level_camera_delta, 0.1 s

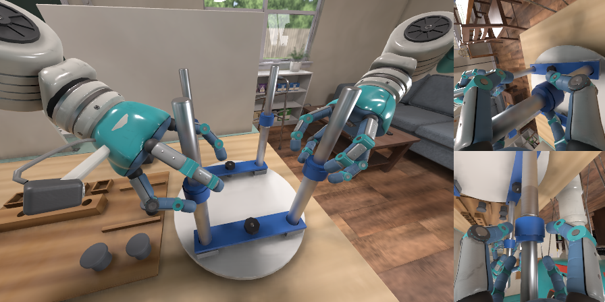R 141 154 186, -64 66 -40, -1 -53 -85, 64, tips 0 -39 123, 39 0 123, 0 38 123, -38 0 123. L -31 153 147, 76 65 -4, -50 53 -69, 64, tips 0 39 123, 38 0 123, 0 -38 123, -39 0 123. Base. Head -8 36. Camera 1171, 0 59 81, 100 0 0

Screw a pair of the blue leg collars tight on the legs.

R502499497500474500500i500500500m500500500r500500500 L501499504500472499499t500500500i500500500m500500500r500500500 B500500500
